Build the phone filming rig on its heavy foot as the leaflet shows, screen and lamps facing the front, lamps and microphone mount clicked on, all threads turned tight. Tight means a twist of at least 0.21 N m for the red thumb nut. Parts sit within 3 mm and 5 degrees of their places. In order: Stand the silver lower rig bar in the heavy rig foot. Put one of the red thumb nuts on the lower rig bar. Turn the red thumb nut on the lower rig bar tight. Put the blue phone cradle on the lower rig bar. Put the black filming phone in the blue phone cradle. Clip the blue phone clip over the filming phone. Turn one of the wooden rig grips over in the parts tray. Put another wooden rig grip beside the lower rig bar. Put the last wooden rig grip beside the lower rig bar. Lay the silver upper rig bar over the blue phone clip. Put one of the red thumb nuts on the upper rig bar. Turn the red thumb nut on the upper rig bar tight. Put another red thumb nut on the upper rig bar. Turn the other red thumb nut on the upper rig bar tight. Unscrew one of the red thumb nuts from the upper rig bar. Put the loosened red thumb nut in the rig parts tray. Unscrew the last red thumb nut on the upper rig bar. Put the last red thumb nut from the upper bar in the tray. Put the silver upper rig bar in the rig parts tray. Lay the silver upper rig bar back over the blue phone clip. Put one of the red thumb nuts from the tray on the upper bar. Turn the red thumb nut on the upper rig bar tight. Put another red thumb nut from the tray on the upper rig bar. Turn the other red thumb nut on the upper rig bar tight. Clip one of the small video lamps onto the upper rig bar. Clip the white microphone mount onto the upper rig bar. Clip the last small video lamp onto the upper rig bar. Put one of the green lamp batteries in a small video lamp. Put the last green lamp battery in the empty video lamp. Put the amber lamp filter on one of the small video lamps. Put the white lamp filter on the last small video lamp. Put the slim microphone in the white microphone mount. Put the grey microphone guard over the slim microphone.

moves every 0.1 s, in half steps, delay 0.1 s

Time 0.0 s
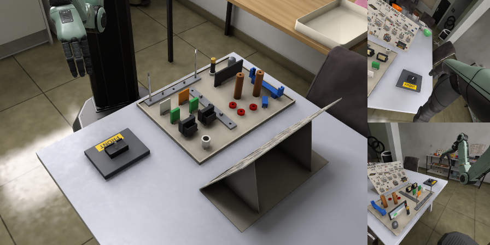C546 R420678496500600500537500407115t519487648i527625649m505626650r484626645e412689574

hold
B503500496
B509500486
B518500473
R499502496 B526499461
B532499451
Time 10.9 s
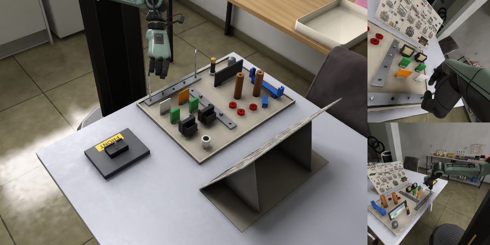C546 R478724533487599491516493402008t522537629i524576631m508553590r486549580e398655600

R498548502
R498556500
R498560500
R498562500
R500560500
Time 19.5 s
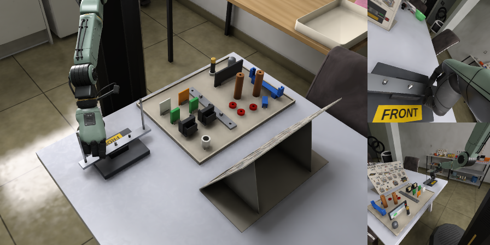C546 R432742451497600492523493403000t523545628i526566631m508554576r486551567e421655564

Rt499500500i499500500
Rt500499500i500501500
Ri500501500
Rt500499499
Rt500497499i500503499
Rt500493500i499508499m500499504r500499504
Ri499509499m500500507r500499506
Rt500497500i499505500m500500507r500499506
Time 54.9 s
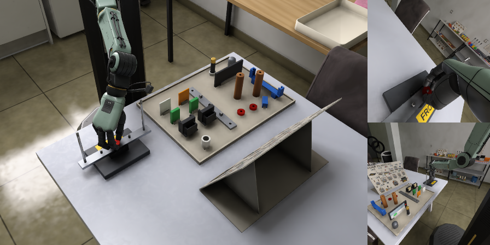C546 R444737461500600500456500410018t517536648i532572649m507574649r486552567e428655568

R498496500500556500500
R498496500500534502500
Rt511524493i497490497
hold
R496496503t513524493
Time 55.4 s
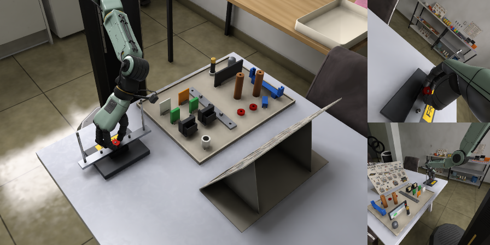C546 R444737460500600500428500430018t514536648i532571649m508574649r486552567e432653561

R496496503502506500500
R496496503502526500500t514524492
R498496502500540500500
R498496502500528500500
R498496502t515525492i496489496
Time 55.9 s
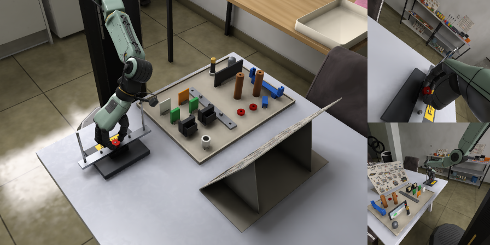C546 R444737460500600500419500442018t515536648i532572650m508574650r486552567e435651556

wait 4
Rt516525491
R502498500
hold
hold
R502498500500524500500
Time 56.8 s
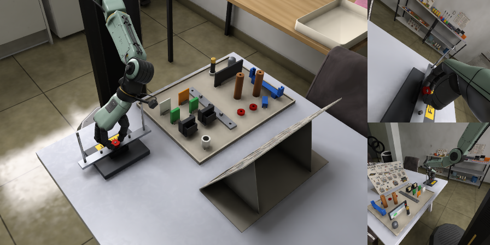C546 R443737461500600500417500445019t516536648i530573650m508574649r486552567e435650556

R502496500500544500500
R504496497500532500500t516525491i498486495
Rm500492497
hold
hold
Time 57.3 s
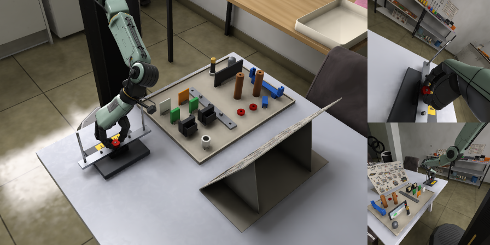C546 R443737461499600500407499462018t516536648i531574650m508571649r486552567e438648550

R500500500500500500500i496484494
hold
hold
Ri497485495
R500500500500500500500
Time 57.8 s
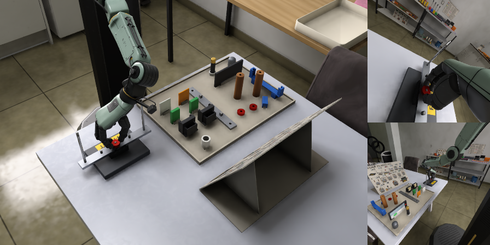C546 R443737461499600500408499461018t516536648i531575650m508571649r486552567e438648550

hold
Ri497483494
hold
Rt512517495i497488496m500495498
Rt503505499i498497499m500499499
Rt500499500i499501500m500501500
Ri500501500m500501500
Rt501500500i500501500m500501500
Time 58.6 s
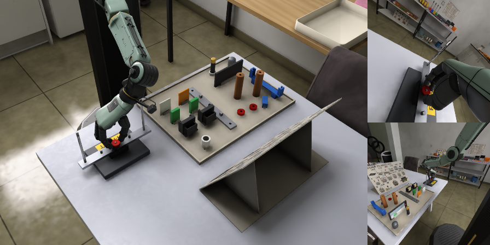C546 R443737461499600500408499461020t515535648i531576650m508572649r486552567e438648551

Rt501500500i500501500m500501500
Rt502497500i500503500m500504500
Rt503493500i499507499m500511500r500498504
Rt504492501m500513501r500497507
Rt502497501m500507501r500497508
R500500500500496498500r500499507
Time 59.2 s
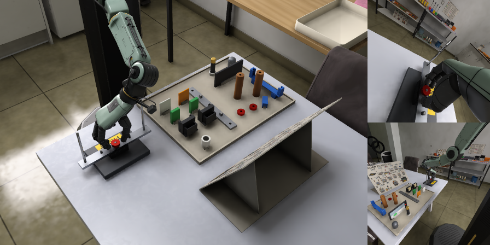C546 R443737461499600500408499461038t519527649i531584649m508584649r486549573e438648550

R502498498502470498500i500500501r500500505
R502498498502442498500m500499500
R500498498500430500500i500499500
R500498500498430500500r500500501
R500500500498436498500
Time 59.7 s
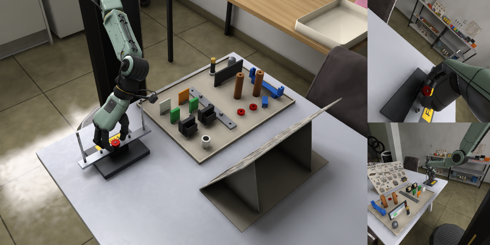C546 R444737461500600501433501426037t519528649i531584650m508584650r486549579e433652560

R500500500498440498500
R500500500498450500500
R498500502498472500500
hold
R500500500
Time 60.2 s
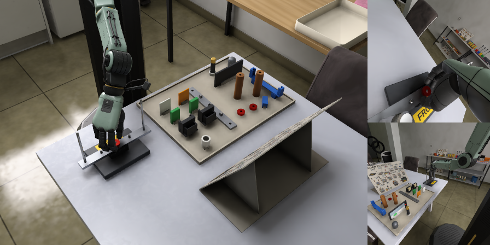C546 R444737461499600500469500405037t519528649i531583650m508584650r486548580e426656570

hold
hold
hold
R500502500
hold
R500502500
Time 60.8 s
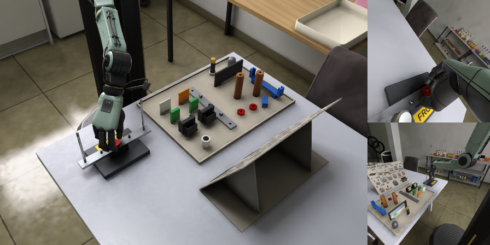C546 R444737461499600500468500405037t519528649i531583650m508584650r486548580e426656570

hold
hold
Rt500502499
Ri500499500m500499500
Rt500501500
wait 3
Rt500502500i500498500m500498500
Rt500505500i500496500m500496500
Rt500505500i500496500m500496500
Rt500505500i500496500m500496500
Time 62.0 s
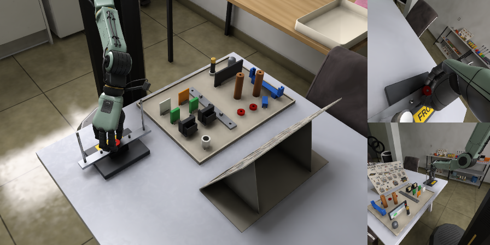C546 R444737461499600500468500405030t519532649i531581650m508581650r486548580e426656570

Rt500499500i500496500m500496500
Rt500499500i500496500m500496500
Ri500496500m501500500
R500500500502500500500i500495500
Rt500504499i500499499m500498499
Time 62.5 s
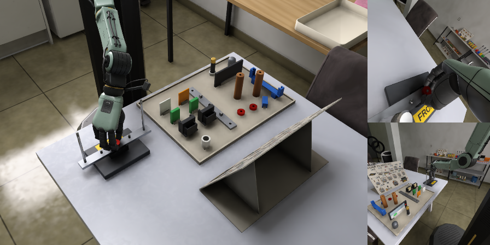C546 R444737461499600500468500405024t519533649i531575650m508576650r486548580e426656570

Rt501512497i499496498m499494498r500500498
Rt501515496i499495498m499493498r500500496
Rt501513497i499494498
Rt501515496i499493498m500492497r500500496
Rt501516496i499492498r500500497
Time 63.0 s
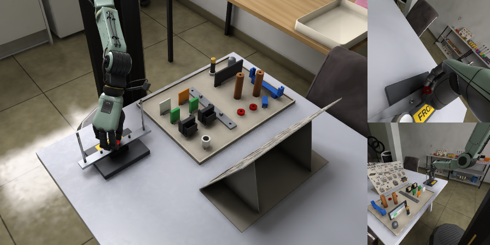C546 R444737461500600501468501405020t520536648i531574649m508576650r486549576e426656570

Rr500500497
Rm500491497r500501497
Rr500501497
R500500500500508500500
R500500500500528500500r500501497
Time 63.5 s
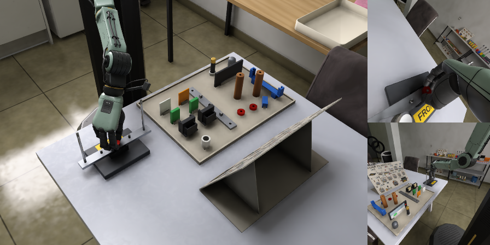C546 R444737461500600501468501405020t520536648i531573650m509576650r486549571e426656570

R500500500500546500500
R500500500500552500500
R498500500500558500500t504517495m499490496r500501499
R498500502500566500500t507518495i498493498
R498500502502570502500t510521494i497492497m499488495
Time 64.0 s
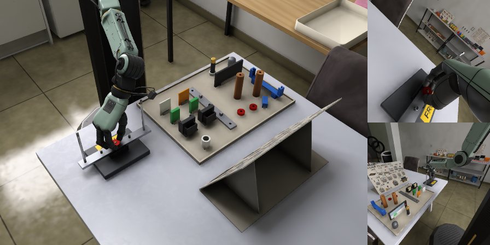C546 R444737460501600500433500426018t514537648i532572649m509576650r486551568e431653562

R496500503502550502500t512523493i497491497m499486494
R495500505502522502500t514523493
R495498507t516523493m499485494
Rt517523493
R498498502500500500500
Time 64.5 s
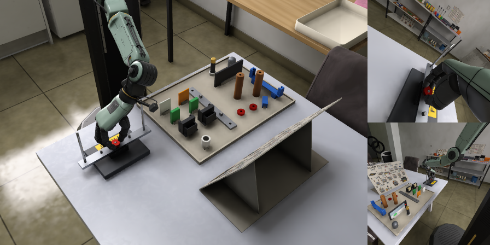C546 R444737460500600500412500453017t510537647i532570649m509577650r486551568e437649552

Rt518524492m498484493
hold
Rt520524492
hold
R500500500500500500500
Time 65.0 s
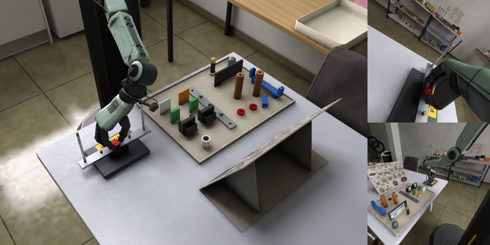C546 R444737460500600499412499452017t512537647i532571649m508577650r486551568e437649552

Rt520524492i497491496
hold
hold
Rt512515496i498494498m499490496
Rt502503500i500499500m500498500
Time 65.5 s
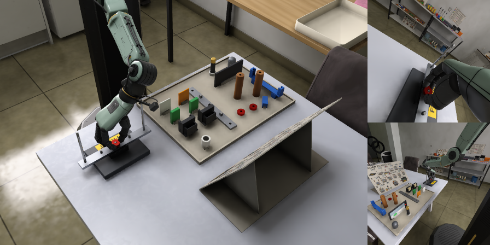C546 R444737460500600499413499451018t513537648i532571649m508577650r486551568e437649553

Rt500499500i500501500m500501500
hold
Rt501500500i500502500
Rt501500500m500501500
Rt501497500i500504500m500504500
Rt505493500i500511500m500507499r500498505
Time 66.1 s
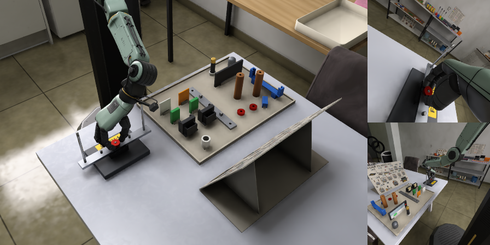C546 R444737460500600499412499452023t512534648i532573649m508579650r486551568e437649552

R500498500t506493500i500512500m500505499r500499506
Rt505497501i499506501m500501500r500499506
R498492500500502500500r500499506
R496472503502504500500r500499506
R497448505t501501500r500499504
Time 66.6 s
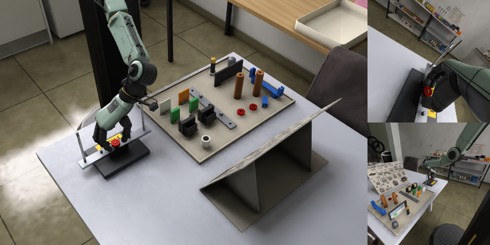C546 R444736460500600499412499453037t518528649i531584650m508584650r486549575e437649552

R501424504502500500500t501500500
R509408507502494500500r500500501
R524400513500484500500
R538406521500474500500
R551418527502468500500
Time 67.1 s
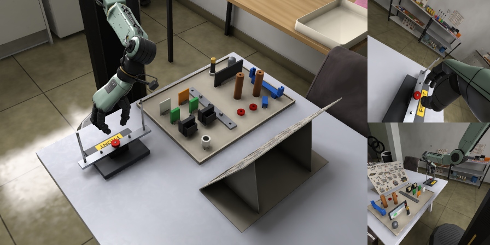C546 R446715462500600500414500449036t519528649i531584650m508584650r486549580e435652560

R557432530502464500500
R559446529502462500500
R559456529500460500500
R559462529500460500500
R559466529502462500500
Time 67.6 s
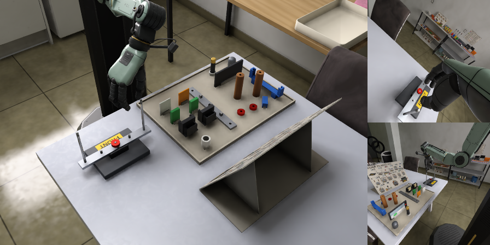C546 R461697470500600500436500423036t519528649i531584650m508584650r486549580e434655569

R559470529502462500500
R559474527500462500500
R559476529500462498500
R557478530502462498500
R557480530502462498500
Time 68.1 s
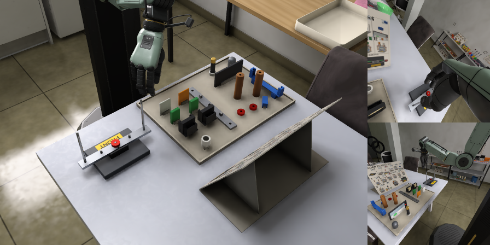C546 R478689478499600500469500405036t519528649i531584650m508584650r486549580e433656574

R559482529500462500500
R557482530500462500500
R557484530502462498500
R559486527502462498500
R557486528500464498500
